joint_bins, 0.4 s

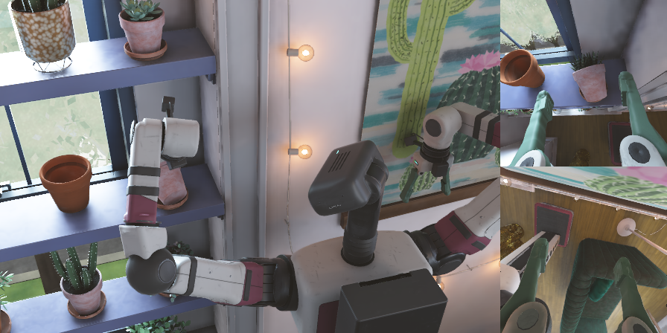R joints 14 135 117 -43 84 -157, 270 -287 1131, 0 0 -100, 0 -100 0, 100. L joints 48 135 91 -57 90 -156, 302 355 1357, 74 11 -66, 20 -98 6, 100. Torso joints 703. Camera -727 433 2090, 77 -20 -61, -26 -97 0

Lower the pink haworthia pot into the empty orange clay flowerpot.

128 128 128 128 128 128 255 91 112 133 141 129 136 255 128
